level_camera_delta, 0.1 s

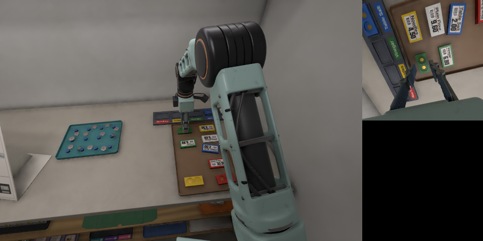R 17 588 564, 0 100 0, 12 0 -99, 43. Base. Camera 638, 0 70 71, 100 0 0

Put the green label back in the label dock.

R500510499 B500500500
